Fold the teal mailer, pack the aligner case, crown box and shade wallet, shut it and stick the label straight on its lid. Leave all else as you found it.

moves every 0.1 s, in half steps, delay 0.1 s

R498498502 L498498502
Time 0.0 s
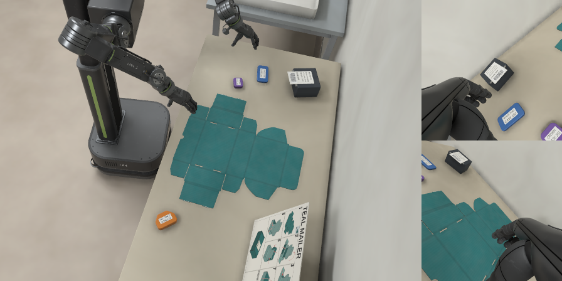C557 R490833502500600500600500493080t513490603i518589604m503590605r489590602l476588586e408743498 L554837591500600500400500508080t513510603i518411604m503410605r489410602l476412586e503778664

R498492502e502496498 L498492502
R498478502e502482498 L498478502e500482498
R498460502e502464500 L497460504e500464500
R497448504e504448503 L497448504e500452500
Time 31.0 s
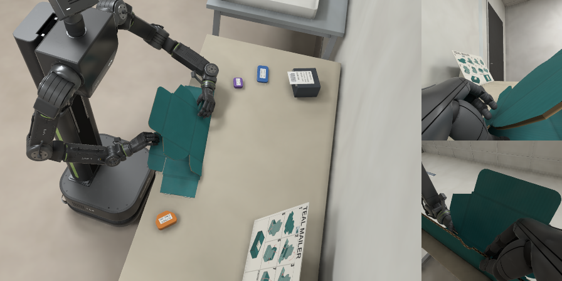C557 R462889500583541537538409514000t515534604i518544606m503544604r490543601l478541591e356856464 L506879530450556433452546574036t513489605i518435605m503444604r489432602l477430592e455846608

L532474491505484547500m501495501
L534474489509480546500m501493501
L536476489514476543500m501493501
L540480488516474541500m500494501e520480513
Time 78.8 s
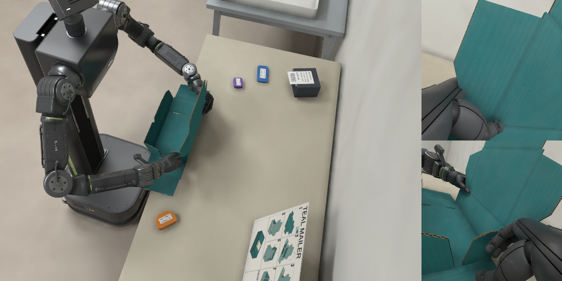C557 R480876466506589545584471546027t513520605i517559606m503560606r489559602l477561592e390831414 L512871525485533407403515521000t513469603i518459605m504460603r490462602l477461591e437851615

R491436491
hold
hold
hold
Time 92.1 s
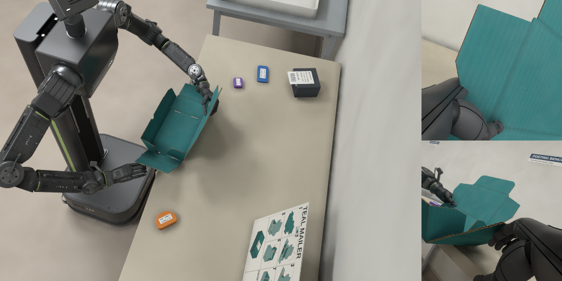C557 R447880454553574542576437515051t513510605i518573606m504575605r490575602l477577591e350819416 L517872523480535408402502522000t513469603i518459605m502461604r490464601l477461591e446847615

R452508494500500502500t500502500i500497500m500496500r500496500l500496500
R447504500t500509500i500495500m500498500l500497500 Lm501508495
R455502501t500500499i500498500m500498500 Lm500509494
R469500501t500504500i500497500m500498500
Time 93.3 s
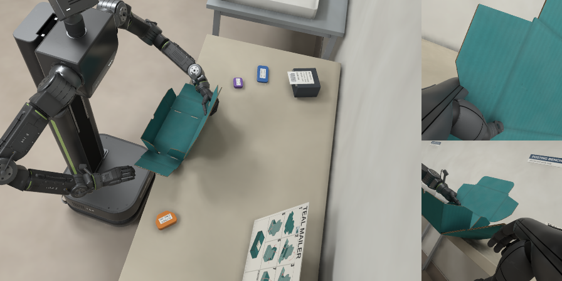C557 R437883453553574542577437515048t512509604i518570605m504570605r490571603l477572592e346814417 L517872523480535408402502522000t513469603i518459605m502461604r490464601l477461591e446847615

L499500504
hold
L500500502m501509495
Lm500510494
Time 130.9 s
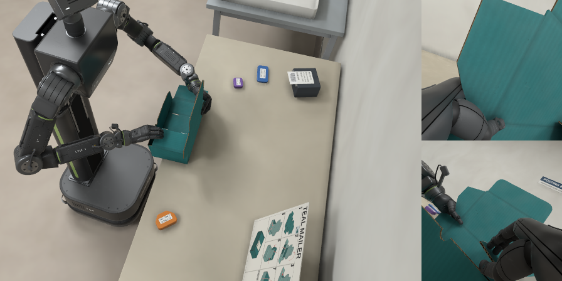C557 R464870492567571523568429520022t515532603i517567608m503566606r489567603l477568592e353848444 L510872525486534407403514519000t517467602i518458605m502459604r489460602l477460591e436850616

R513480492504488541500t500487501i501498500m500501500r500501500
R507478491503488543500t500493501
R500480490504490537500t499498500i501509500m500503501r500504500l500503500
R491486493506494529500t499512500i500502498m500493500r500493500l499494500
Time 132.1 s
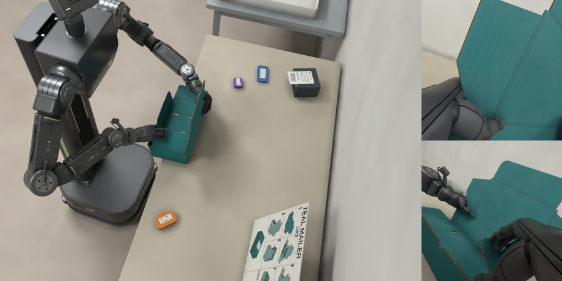C557 R462865489532588536588459523051t513514605i518583606m503573606r489571603l477573592e375832415 L510872525486534407403514519000t517467602i518458606m502459604r489460601l477460591e436850616

R488504500502500500500t499490499m500508499r500506499l500503499
R488504500502502500500t500492500m500508499r500505500l500504499
R490504500504502501500t500489500i500501500m500513500r500509500l500510496
R490504500t500496500m500507500r500504500l500505498
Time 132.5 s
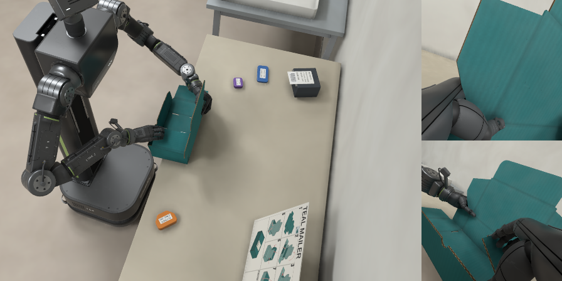C557 R460865489531587537589459522073t513500604i518588604m503582604r489579602l477578590e373831415 L510872525486534407403514519000t517467602i518458606m502459604r489460601l477460591e436850616

R490502500t500494499m501508500r500507500l499506497
R490502500502502502500t500496499m500501500r500506500
R492502501m500500501
R495504503500502498500m500498501 Lt502471483i498522488r501504499
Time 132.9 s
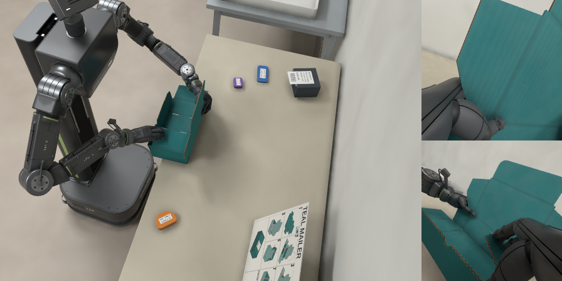C557 R459866489531587538589459520080t513491604i518590604m504592605r489588603l476586587e371831415 L510872525486534407403514519000t517467602i518458606m502459604r489460601l477460591e436850616

R499508506498506488500
R499512508495512479500t500499500
R500514510494516473500m500499500
R500516510491518470500m500499500 Lr502505498
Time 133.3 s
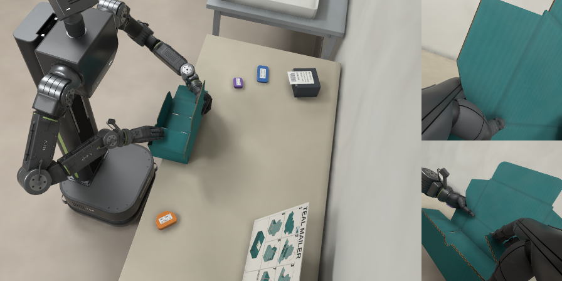C557 R459867490536585537588455518080t513490603i518590604m503590605r489590602l476587586e368834418 L510872525486534407403514519000t517467602i517458605m502459604r489461602l477460591e436850616

R500518510488520472500
R500516510488518476500e442546588
R499512508492514485500e462530561
Re481514531
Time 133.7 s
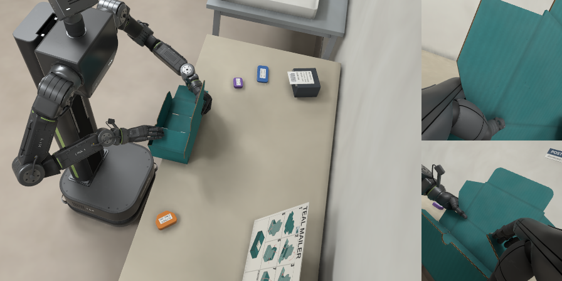C557 R459869491553580528581442512080t513489603i518589604m503590605r489590602l476587586e357842432 L510872525486534407403514519000t517467602i517458605m502459604r490461602l477460591e436850616

Ri501499501
hold
hold
R504500501500500490500t500502501i500496502m500498500r500498500l500499501 L492506499499502496500
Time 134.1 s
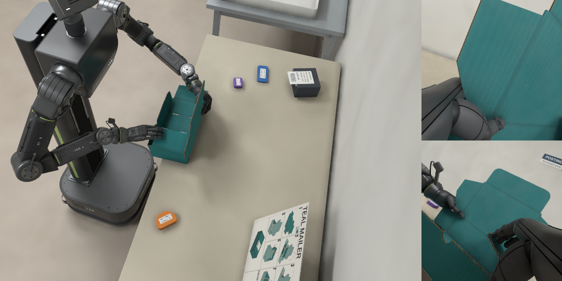C557 R459870491557579525579440510080t513489603i518590604m503590605r489590602l476587586e354844436 L510872525486534407403514519000t517467602i517458605m502459604r490461602l477460591e436850616

R506502501501498480500t500505501i499493502r500495500l501497502 L488506500498502489500
R508502499502498474500t500518504i499487503m500495501
R506504499502498472500t500525504i499486503m500493501r500495500l500496502 L490506500499500494500
R506504499502498472500i500490501r500496500
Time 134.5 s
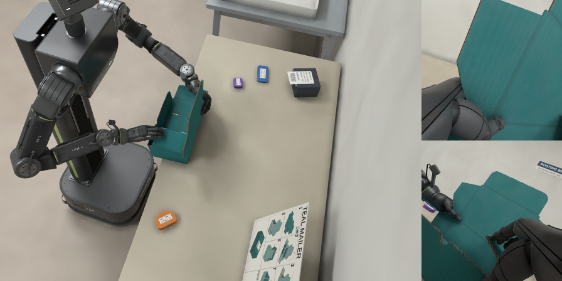C557 R461870491563573526574433510077t513495605i517582606m503587606r489586603l477585587e351846442 L509872525487534407404518520000t517467602i517458606m502459604r490461602l477460591e434852614

R506506501502498474500t500506501i500498500m500497500r500496500l500498501
R506504501501496480500t500493499i500503498m500501499r500496500l500499501
R506504501500496486500t500489498i500506498m500503499
R506502499499494492500i501506498
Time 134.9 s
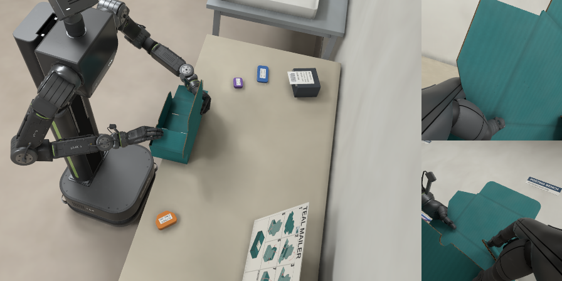C557 R462870491572563528563423510055t513509607i517572608m503582606r489581602l477581589e346849456 L509872525488534407404520520000t517467602i517457606m502459604r490461602l477460591e433853614

R506502499499494494500t500495499i501505498m500501500
R506502501496494499500t500498500i501503498r500499500l500499500
R506504503493496505500m500499500
R505504505490498511500t500501500
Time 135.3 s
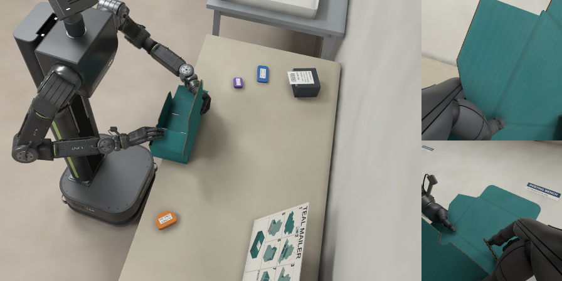C557 R463870491574560530559421513067t513501606i517576608m503584605r489579602l477580590e347850458 L509872525488534407404520519000t517467602i518457606m502459604r490461602l477460591e433853614

R505506505487502516500
R503506505487502520500t500502500i500499500m500499500r500499500l500499501
R503508505485504520500i500498500m500498500r500498500
R502506502489502517500t500502500
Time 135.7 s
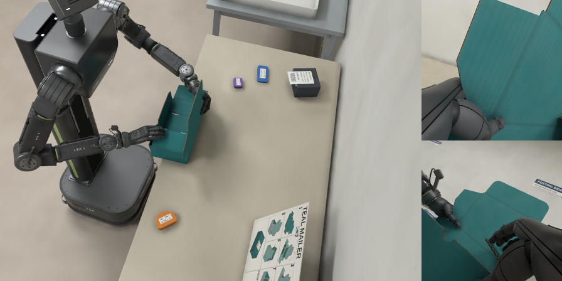C557 R464871492569567526565426517067t513501606i518578606m503583605r489579602l477579590e351849447 L509872525488534407404520519000t517467602i517457606m502459604r490461602l477460591e433853614

Ri500498500 Lt501472483m502508496r501505497
Rt500502500i500498500m500499500r500499500l500499501
Rm500499500r500498500
Ri500497500m500498500
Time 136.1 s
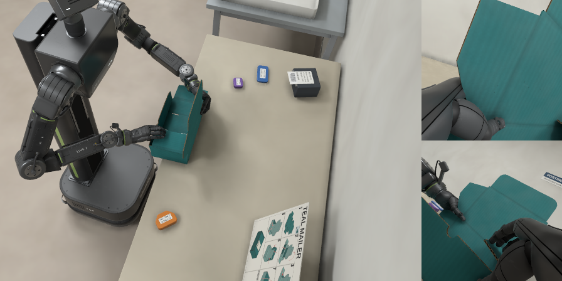C557 R464872492565573522570432520063t513503606i518577606m504582605r489577602l477578591e356847440 L509872525488534407404520519000t517467602i517458606m502459604r490461602l477460591e433853614

Rt500501500l500499500
hold
Rt500502499r500499500
Rm500499500
Ri500497500l500499501
R498500500t499503500i500495500m500497500r500498500l500498501
Ri500494500m500497500r500497500l500496501
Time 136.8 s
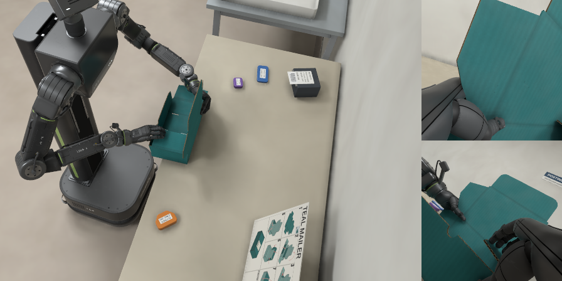C557 R464872492564573522570432520060t514505605i518576605m504579605r489574602l477576591e356847439 L509872525488534407404520519000t517467602i517458606m502459604r490461602l477460591e433853614

Rt499504500m500497500r500496500
Rt500504500i500495500m500498500l500498500
Rt500504500m500498500l500499500
Rt500504500i500495500m500498500r500498500l500499500
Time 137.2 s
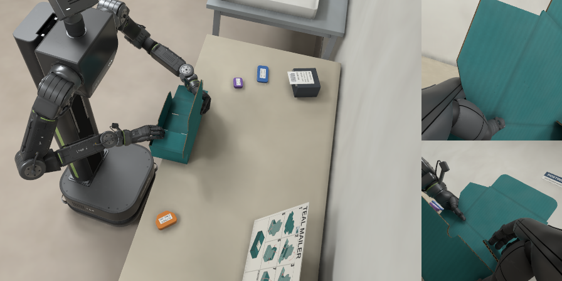C557 R464872492564573522571432520055t513507605i518574605m504576605r489571602l477572592e356847439 L509872525488534407404520519000t517467602i517458606m502459604r490461602l477460591e433853614

Rt499504500l500498500
R500500498501500496500t499505499i500495500m500498500r500498500
R503500496501500492500r500498500l499498500
R503500496501500492500t500505499i500495500m500497500r500498500l499498500
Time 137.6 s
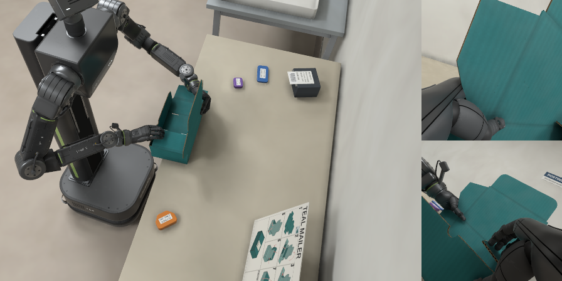C557 R464872492565573522570432520052t513508605i518571605m504574605r489569602l477570592e356847440 L509872525488534407404520519000t517467602i517458606m502459604r490461602l477460591e433853614

R503500496501500494500t500506500i499493500m500496500r500496500l500497500
R502500500497500504500t500506500l500497500
R504502503489500517500t499507500i500494500m500497500r500496500l500497500
R506506503481498527500t499507499i500494499m500497499r500496500l500496500
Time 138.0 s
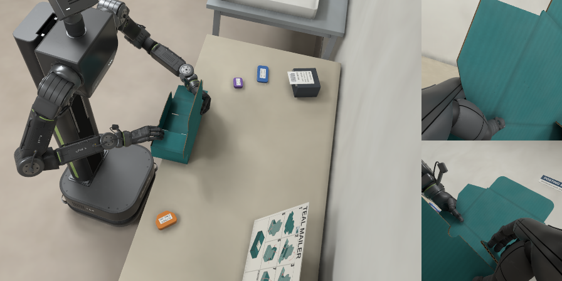C557 R464872492567571523568430520044t514512605i518568605m504570605r489565602l477567592e354848442 L509872525488534407404520519000t517467602i517457606m502459604r490461602l477460591e433853614

R504510501476498535500i500494499m500496499
R502510500479496533500t500506499i500495500m500496500r500497500l500496500
R498508500t500505499i500495500r500497500
R498504500492498513500i500494500m500497500r500498499l500497500
